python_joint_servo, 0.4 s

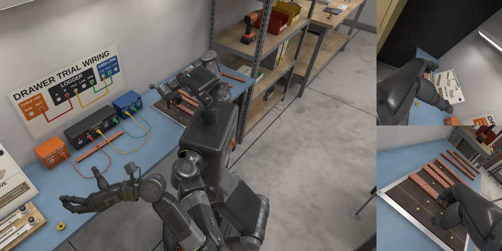R joints 100 67 -116 122 61 -104 156, 363 -401 889, 10 -2 -99, -13 -99 1, 37, tips 15 21 125, 21 73 125, 4 73 125, -13 74 122, -28 75 109. L joints 101 132 -43 143 -100 62 -48, 256 455 1309, 96 -23 -14, -22 -97 9, 96, tips 15 12 123, 21 -106 124, 4 -106 125, -13 -107 122, -28 -104 102. Torso joints 288. Base. Camera -199 741 1994, 26 -65 -71, -93 -37 0
right.servo_j([1.737, 1.170, -2.024, 2.133, 1.064, -1.815, 2.720])
right.gripper.move(0.037)
right.move_thumb(0.015, 0.021, 0.125)
right.move_index(0.021, 0.073, 0.125)
right.move_middle(0.004, 0.073, 0.125)
right.move_ring(-0.013, 0.074, 0.122)
right.move_little(-0.028, 0.075, 0.109)
left.servo_j([1.757, 2.299, -0.757, 2.488, -1.752, 1.080, -0.835])
left.gripper.move(0.096)
left.move_thumb(0.015, 0.012, 0.123)
left.move_index(0.021, -0.106, 0.124)
left.move_middle(0.004, -0.106, 0.125)
left.move_ring(-0.013, -0.107, 0.122)
left.move_little(-0.028, -0.104, 0.102)
torso.move(0.288)
base.move(0.000, 0.000, 0.000)

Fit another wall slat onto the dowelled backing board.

right.servo_j([1.729, 0.913, -2.004, 2.092, 1.066, -1.772, 2.670])
right.move_little(-0.028, 0.076, 0.109)
left.servo_j([1.759, 2.301, -0.750, 2.485, -1.743, 1.082, -0.840])
torso.move(0.286)
